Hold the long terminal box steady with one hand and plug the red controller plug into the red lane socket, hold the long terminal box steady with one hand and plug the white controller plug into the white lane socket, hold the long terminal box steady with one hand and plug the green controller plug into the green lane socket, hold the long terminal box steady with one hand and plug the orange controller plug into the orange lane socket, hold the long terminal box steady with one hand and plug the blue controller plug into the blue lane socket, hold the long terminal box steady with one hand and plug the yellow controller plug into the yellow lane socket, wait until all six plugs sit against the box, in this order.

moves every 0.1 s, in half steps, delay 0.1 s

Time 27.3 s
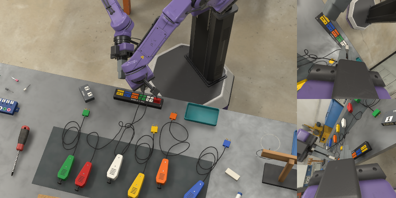C561 R463913506499538407434570529000e434882635 L486911496513596525584476549009e529802520

R465568493524538408500e518530493 L526550515463404503500
R481560487519530428500 L517542504466414503500
R491546487512518455500 L510532499473430502500
R496526490504510478500 L505520496480454501500
hold
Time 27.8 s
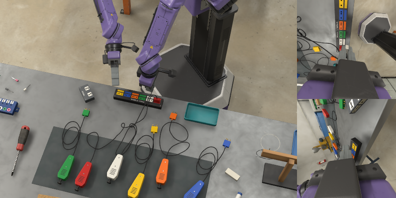C561 R456926506504551414493586550000e436887635 L491920499501600505536495593009e524797533

L500504500496490501500
hold
R500502500
hold
hold
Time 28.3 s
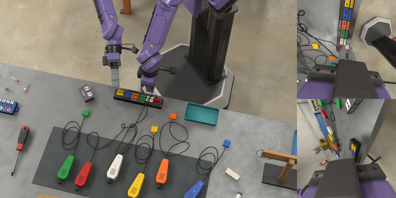C561 R456928505504551414497586551000e437888634 L491921499500600500526500597009e522798536

hold
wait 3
R500512494 L500512500
R502522490 L500524500
R502528490 L500536497
R501524492 L500538494
